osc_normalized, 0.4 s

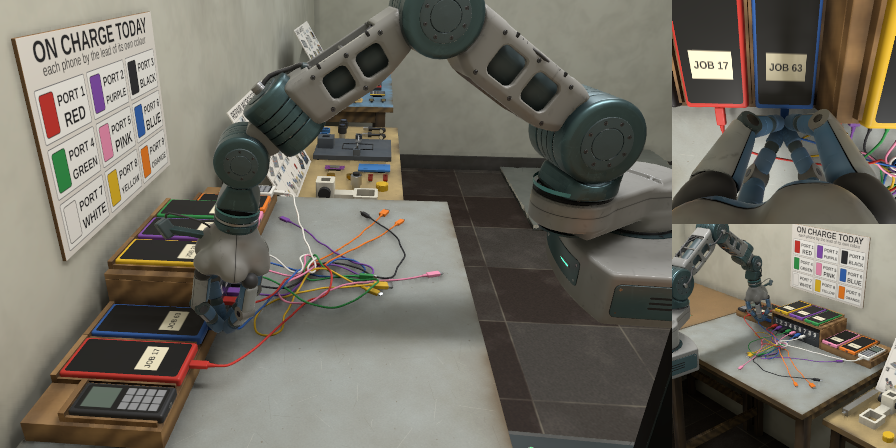R 675 200 54, 18 -2 -98, -65 -76 -10, 0, tips 0 -12 159, 14 0 158, 0 7 159, -9 0 159. Base. Camera 432 862 530, 11 -90 -42, -99 -12 0

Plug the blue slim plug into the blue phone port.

[-0.008, -0.002, 0.005, 0.000, 0.000, 0.000, 0.76, 0.000, -0.225, 0.110, 0.272, 0.000, 0.170, 0.000, 0.314, 0.183, -0.314, 0.000, 0.187, 0.000, 0.000, 0.000]
